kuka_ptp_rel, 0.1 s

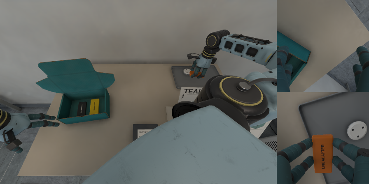R joints 85 119 -102 102 89 -73 36, 235 -606 105, 0 -1 -100, 61 -79 1, 30, tips 19 -24 131, 19 23 131, -19 24 131, -19 -23 131. L joints 91 55 -95 115 89 -87 -25, 427 193 169, -1 0 -100, -8 100 0, 112, tips 19 66 131, 19 -66 131, -19 -66 131, -19 66 131. Torso joints 721. Base. Head -40 57. Camera 106 -46 608, 41 -34 -84, -64 -77 0

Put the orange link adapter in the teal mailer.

R: PTP_REL {A1 -0.39, A2 -1.84, A3 0.70, A4 2.39, A5 -0.62, A6 -0.27, A7 0.76}
R: GRIP(16.0)
